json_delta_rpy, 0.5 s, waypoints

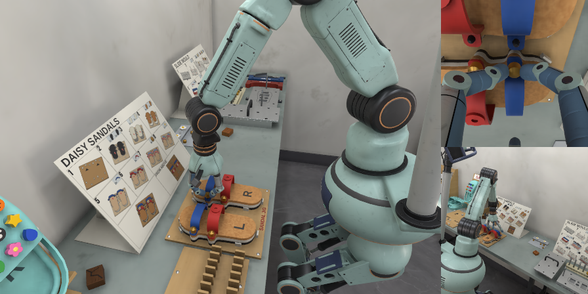R 386 160 56, 0 -7 -100, 87 -49 4, 79, tips 0 -16 146, 13 8 146, -96 56 128. Base. Camera 201 724 587, 21 -81 -54, -97 -24 -1

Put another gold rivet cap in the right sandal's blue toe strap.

{"arm": {"position": {"x": 0.0, "y": 0.0, "z": -4.3}, "rotation": {"roll": 0.0, "pitch": -0.1, "yaw": 0.0}, "grip": 0.53, "thumb": {"thumb_x": 0.0, "thumb_y": -4.6, "thumb_z": -0.8}, "index": {"index_x": 2.7, "index_y": -0.4, "index_z": -1.9}, "middle": {"middle_x": -1.2, "middle_y": 0.8, "middle_z": -1.4}}, "base": {"forward": 0.1, "left": 0.1, "turn_left": 0.0}}
